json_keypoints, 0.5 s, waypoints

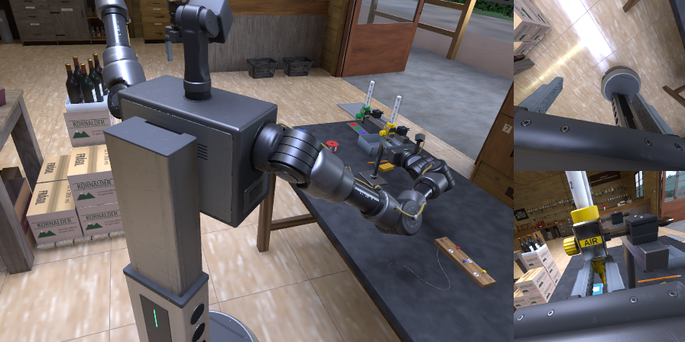R 692 -377 234, 67 74 0, 74 -67 0, 18. L 474 418 436, 0 0 -100, 0 -100 0, 110. Base. Camera -572 -505 820, 74 39 -54, 50 -86 6
{"right": {"points": [611.1, -466.4, 234.8, 677.4, -364.6, 234.3, 705.8, -390.3, 234.3]}, "left": {"points": [473.8, 418.0, 555.5, 473.9, 353.0, 435.5, 473.8, 483.0, 435.5]}, "base": [0.0, 0.0, 0.000]}

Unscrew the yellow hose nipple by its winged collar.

{"right": {"points": [582.6, -426.4, 233.3, 687.9, -367.9, 233.1, 696.5, -387.3, 233.1]}, "left": {"points": [475.1, 418.8, 554.7, 475.1, 353.8, 434.7, 475.1, 483.8, 434.7]}}
